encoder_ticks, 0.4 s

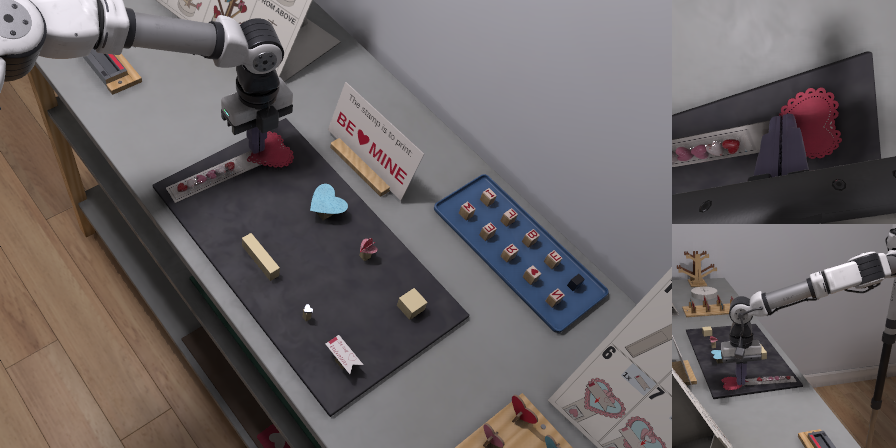R joints -38 100 119 67 67 69 -103, 863 100 30, -1 0 -100, 99 -16 -1, 1. Torso joints 628. Base. Camera 330 -573 1040, 43 37 -82, 74 -66 9
1612,3187,3402,2812,2816,2832,880,1,628,0,0,2048

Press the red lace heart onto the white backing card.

1614,3182,3404,2809,2818,2828,880,15,628,0,0,2048
